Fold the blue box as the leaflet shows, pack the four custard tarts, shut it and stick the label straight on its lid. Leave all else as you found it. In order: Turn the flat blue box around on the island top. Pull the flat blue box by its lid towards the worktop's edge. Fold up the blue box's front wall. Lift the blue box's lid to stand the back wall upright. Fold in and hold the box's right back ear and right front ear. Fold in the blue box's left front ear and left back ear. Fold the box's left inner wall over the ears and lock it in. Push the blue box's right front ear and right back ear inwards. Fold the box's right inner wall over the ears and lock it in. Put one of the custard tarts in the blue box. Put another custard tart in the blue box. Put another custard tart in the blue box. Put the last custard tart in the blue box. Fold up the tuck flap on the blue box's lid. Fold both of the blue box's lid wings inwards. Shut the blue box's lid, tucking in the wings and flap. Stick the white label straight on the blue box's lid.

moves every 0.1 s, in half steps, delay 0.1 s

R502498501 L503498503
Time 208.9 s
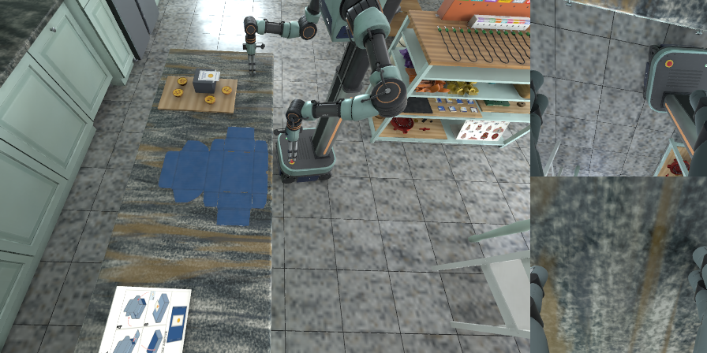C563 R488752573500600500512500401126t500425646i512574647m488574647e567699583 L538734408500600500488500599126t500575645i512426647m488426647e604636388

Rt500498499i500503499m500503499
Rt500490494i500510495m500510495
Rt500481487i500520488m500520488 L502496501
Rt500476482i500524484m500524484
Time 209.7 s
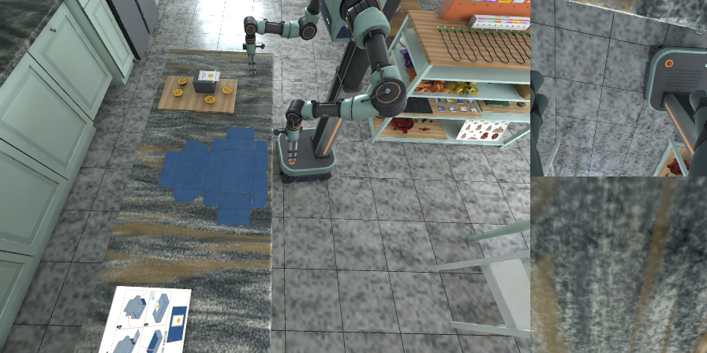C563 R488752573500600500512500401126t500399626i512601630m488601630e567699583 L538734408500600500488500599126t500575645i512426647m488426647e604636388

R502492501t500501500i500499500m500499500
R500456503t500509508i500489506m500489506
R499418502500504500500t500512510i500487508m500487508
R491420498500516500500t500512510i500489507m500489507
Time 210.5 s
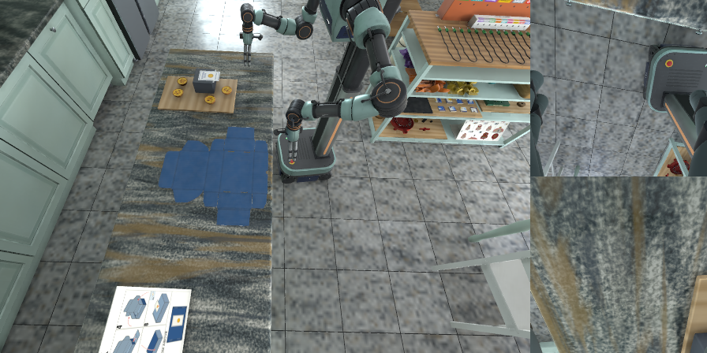C563 R484736572500600500490500400126t500410637i512588638m488588638e561698581 L538734408500600500488500599126t500575645i512426647m488426647e604636388

R475498492500538500500
R478498492499538502500
R477498490499538502500
R478498492500536500500
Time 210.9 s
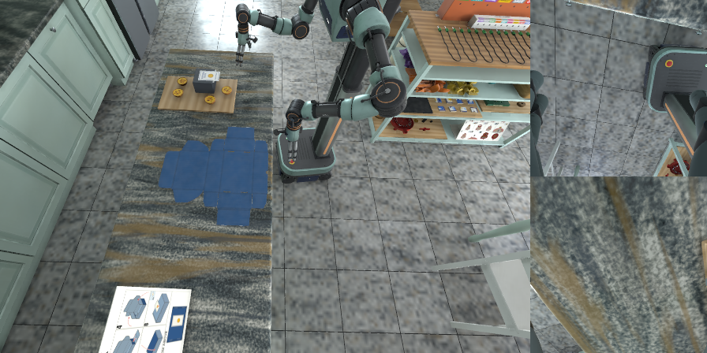C563 R478736570500600500462500407126t500413638i512586639m488586639e556696579 L538734408500600500488500599126t500575645i512426647m488426647e604636388

R477496490500536500500
R477496490500538500500
R477496490500538500500
R478496492499536502500
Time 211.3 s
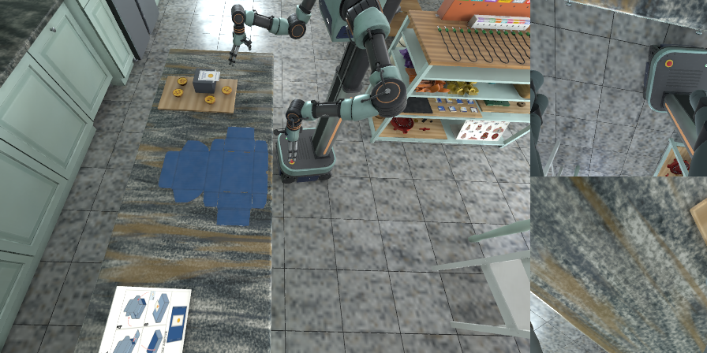C563 R473736567501600500439500421126t500413638i512586639m488586639e550694577 L538734408500600500488500599126t500575645i512426647m488426647e604636388

R477494490499536502500
R479494490500538500500
R479492490500538500500
R478494489500536500500
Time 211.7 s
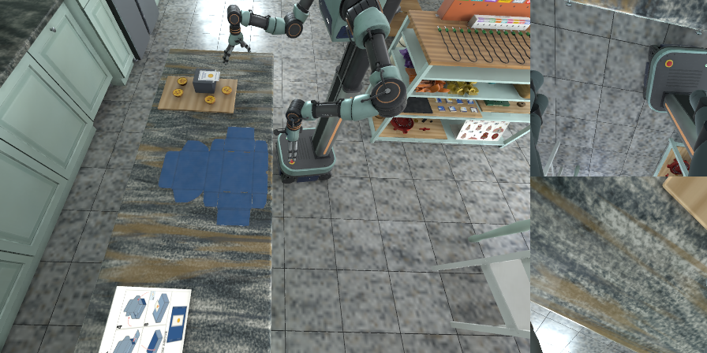C563 R468735565500600500419500441126t500413638i512586639m488586639e546692575 L538734408500600500488500599126t500575645i512426647m488426647e604636388

R478494489500536500500
R478492489499538502500
R479492490499538502500
R479490490500536500500
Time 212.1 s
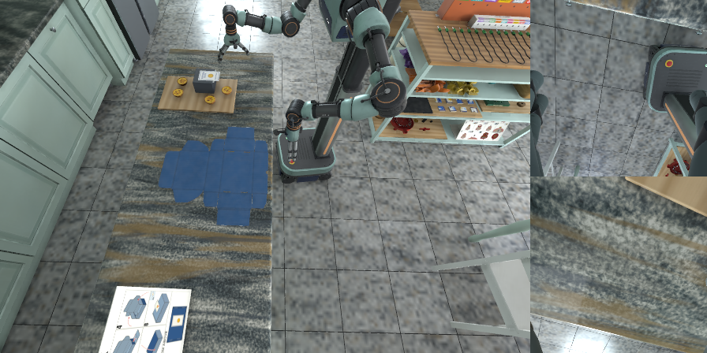C563 R462734562500600499406500466126t500413638i512586639m488586639e541690573 L538734408500600500488500599126t500575645i512426647m488426647e604636388

R481492489500536500500
R481490489500538500500
R481490489500538500500
R481488489500536500500
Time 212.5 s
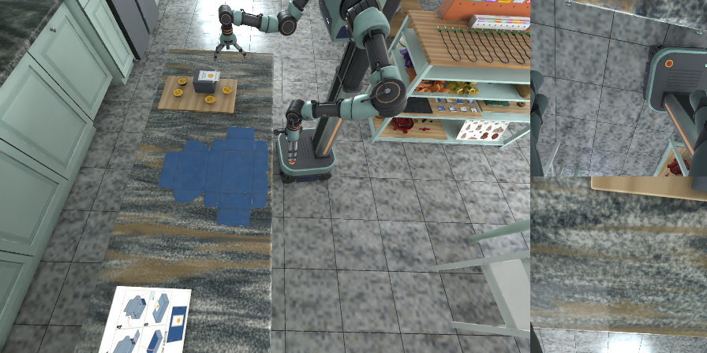C563 R458732559500600500400500493126t500413638i512586639m488586639e536687571 L538734408500600500488500599126t500575645i512426647m488426647e604636388

R481488489500536500500
R481488489499538502500
R481488489500538503500
R484490488500536500500
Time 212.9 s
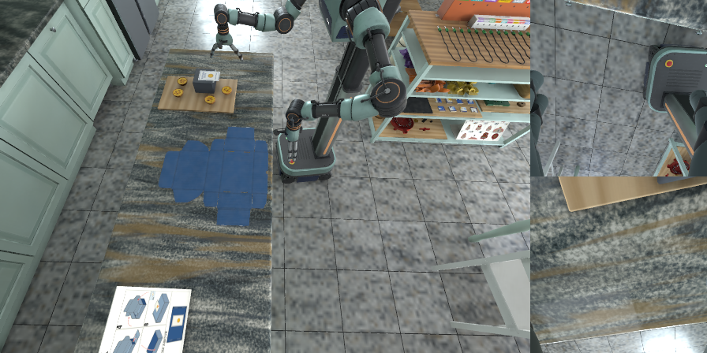C563 R453730556500600500402500521126t500413638i512586639m488586639e532683570 L538734408500600500488500599126t500575645i512426647m488426647e604636388

R484488488500534500500
R490492494500522500500
hold
hold
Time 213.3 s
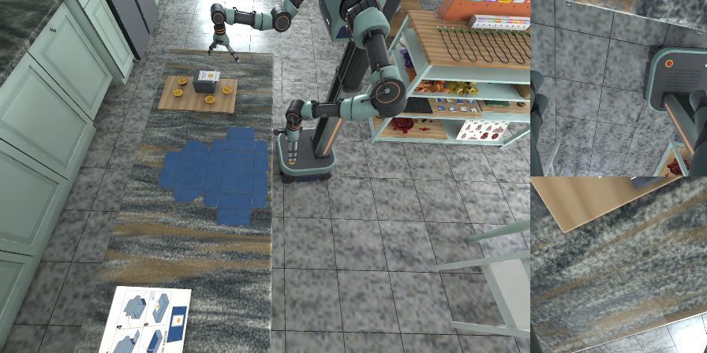C563 R450728554500600500408500540126t500413638i512586639m488586639e528680568 L537734408500600500488500599126t500575645i512426647m488426647e604636388

hold
hold
hold
R505498504
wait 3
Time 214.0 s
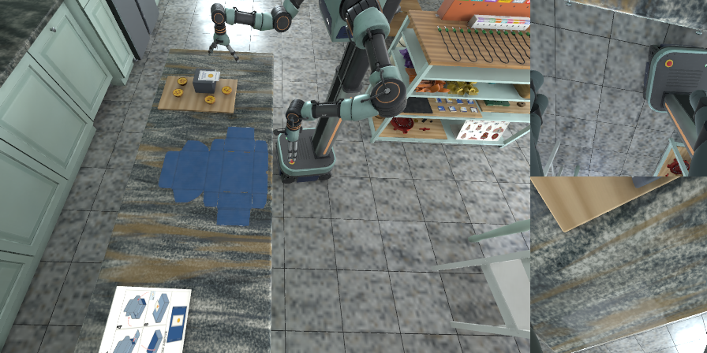C563 R450728554500600500408500540126t500413638i512586639m488586639e528680568 L538734408500600500488500599126t500575645i512426647m488426647e604636388

B500501500
B501506502
B502513504
B504521507
B505527509
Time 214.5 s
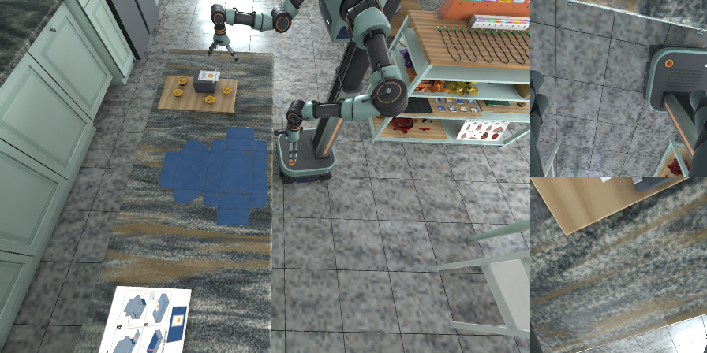C563 R450729552500600500408500539126t500413638i512586639m488586639e528680565 L538733407500600500488500599126t500575645i512426647m488426647e604636386

B506533511
B506539513
B507545515
B508550517
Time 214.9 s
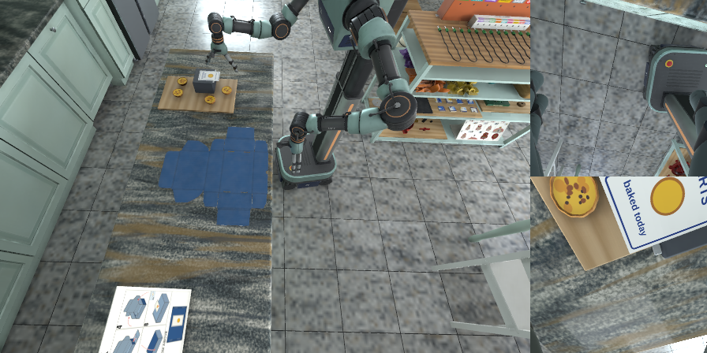C563 R449729532500600500407500536126t500413638i512586639m488586639e526680549 L541734390500600500485500599126t500575645i512426647m488426647e608636372

B509554518
B509559520
B510563521
B511566522
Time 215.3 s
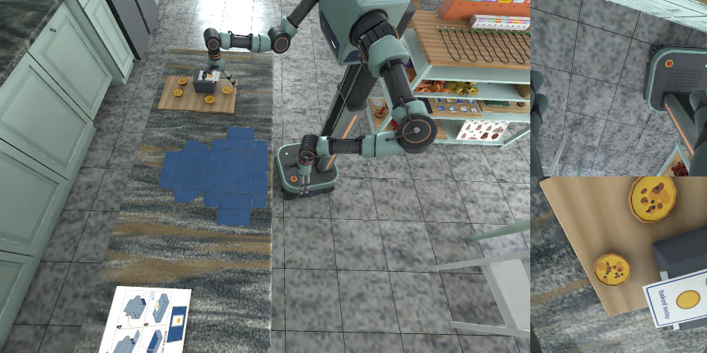C563 R448729501500600500405500531126t500413638i512586639m488586639e524680521 L548733364500600500479500598126t500575645i512426647m488426647e616636349

B511570523
B511571523
B511573524
B511573524
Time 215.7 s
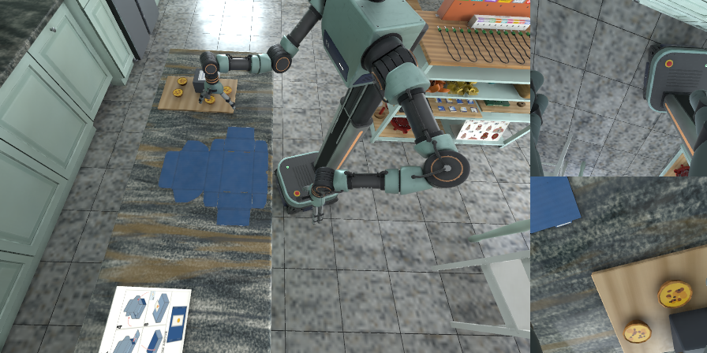C563 R449729461500600500403500525126t500413638i512586639m488586639e524680486 L558734330500600500473500596126t500575645i512426647m488426647e627636321

R502498504 B511574525
B511571524
B511570523
B511568522
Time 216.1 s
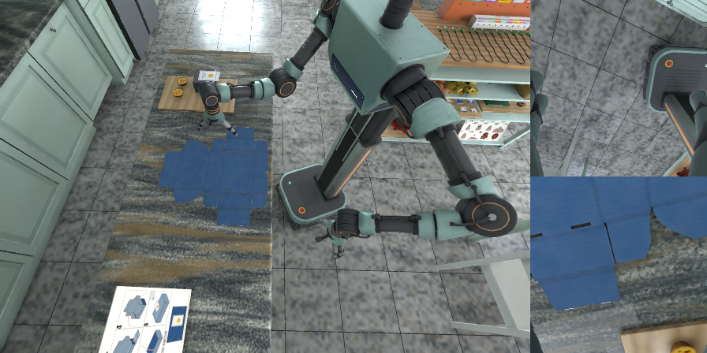C563 R454728417500600500402500517126t500413638i512586639m488586639e527680449 L572734296500600501466500594126t500575645i512426647m488426647e641635291

B511568523
B510563522
B509559520
B509556518
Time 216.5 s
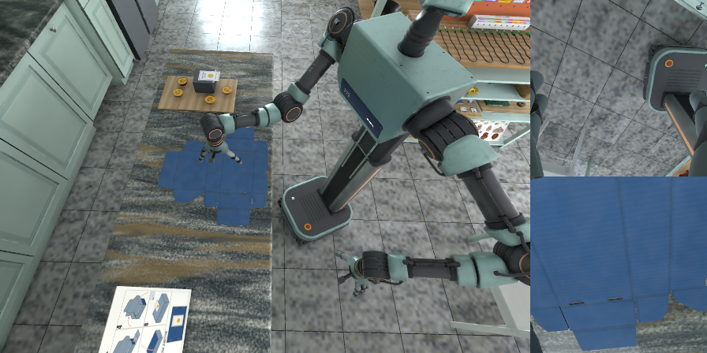C563 R461728379500600500401500511126t500413638i512586639m488586639e531680416 L587734265500600501460500592126t500575645i512426647m488426647e656635266

B509551517
B508544515
B506539513
B505533511
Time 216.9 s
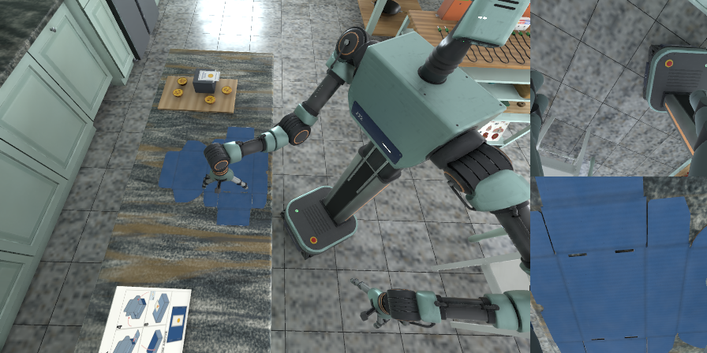C563 R468728350500600500400500506126t500413638i512586639m488586639e536680390 L600734243500600501455500589126t500575645i512426647m488426647e669635247

B504526509
B504520506
B503514504
hold
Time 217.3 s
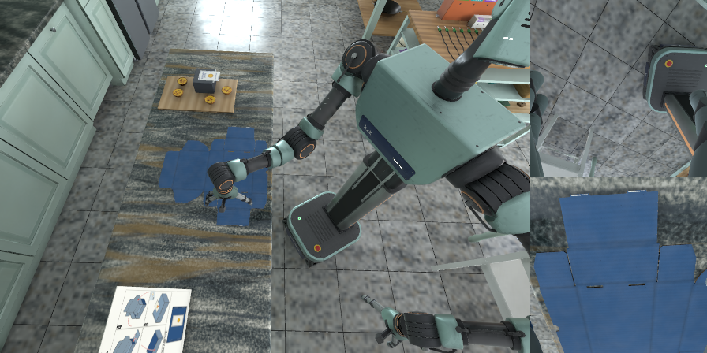C563 R472728334500600500400500503126t500413638i512586639m488586639e539680376 L607734230500600501453499588126t500575645i512426647m488426647e676635236

hold
hold
hold
hold
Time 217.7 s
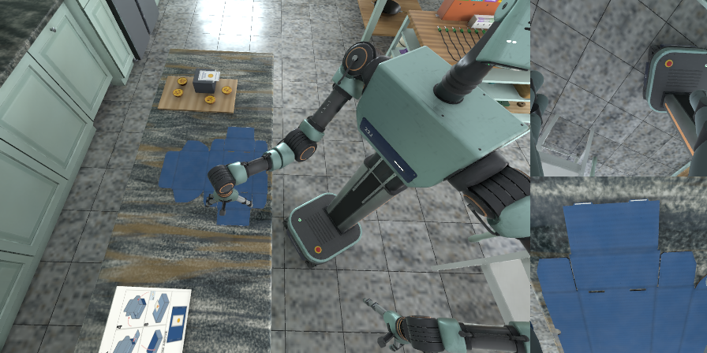C563 R472728333500600500400500503126t500413638i512586639m488586639e540680374 L608734229500600500452500588126t500575645i512426647m488426647e677636235

hold
hold
hold
L502496504
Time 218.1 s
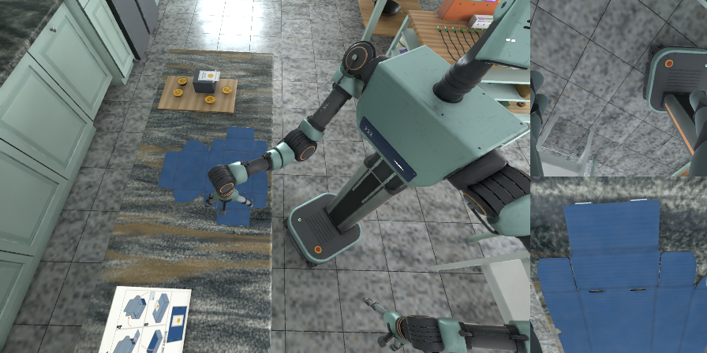C563 R473728332500600500400500503126t500413638i512586639m488586639e540680374 L608734229500600500452500588126t500575645i512426647m488426647e677636235

hold
hold
R504522498
R508556494
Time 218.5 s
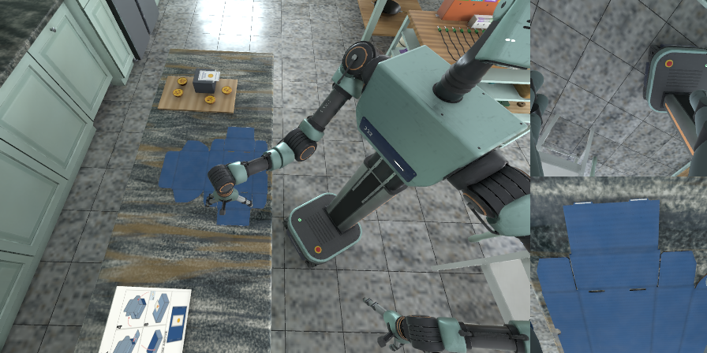C563 R473728332500600500400500503126t500413638i512586639m488586639e540680374 L608734229500600500452500588126t500575645i512426647m488426647e677636235

R509580492
R508582494500498500500
R508578494
R508572494
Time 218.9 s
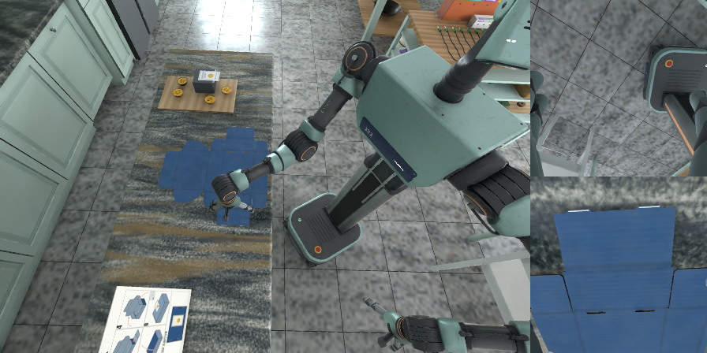C563 R474743330500600501400500502126t500413638i512586639m488586639e540681374 L608734229500600500452500588126t500575645i512426647m488426647e677636235

R505558497
R502540501
R500522503
R500508503
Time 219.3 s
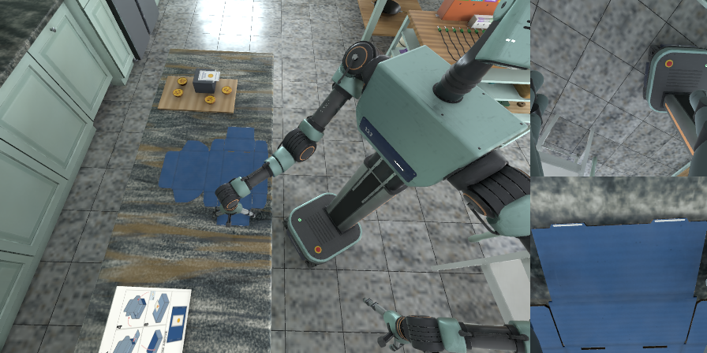C563 R475756329500600501400500502126t500413638i512586639m488586639e539679373 L608734229500600500452500588126t500575645i512426647m488426647e677636235

hold
Rt500502501i500499501m500499501
Rt500505503i500496502m500496502
Rt500506503
hold
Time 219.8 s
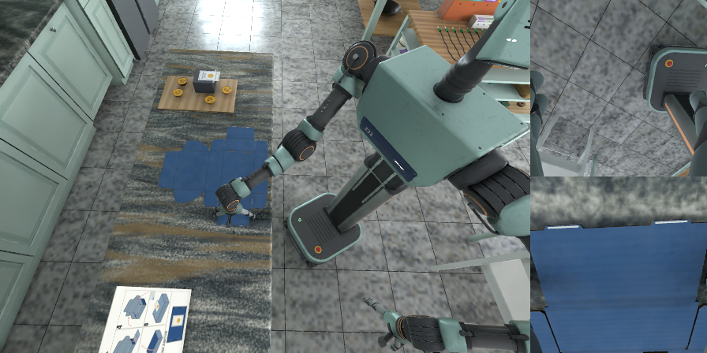C563 R475757329500600500400500502126t500413638i512585639m488585639e538679373 L608734229500600500452500588126t500575645i512426647m488426647e677636235

hold
Rt500503502
R505502504
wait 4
R502500504t500503502i500497502m500497502
Rt500504502
Ri500497502m500497502
Rt500505502i500496502m500496502
R505502504
hold
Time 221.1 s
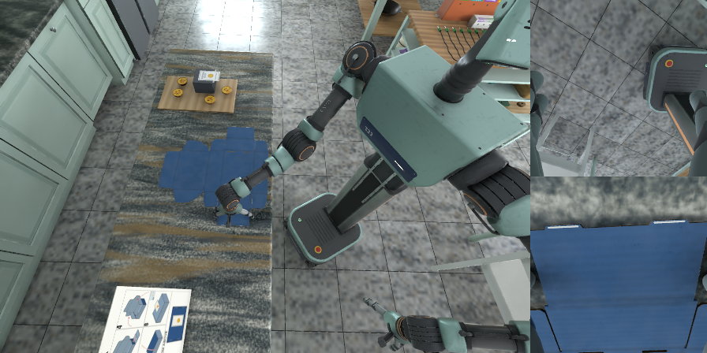C563 R475757329500600500400500502126t500416640i512584640m488584640e538679373 L608734229500600500452500588126t500575645i512426647m488426647e677636235

Rt500503502
R502500504
hold
Rt500503502
Ri500497502m500497502
Rt500504502
Ri500497502m500497502
Rt500507503i500494503m500494503
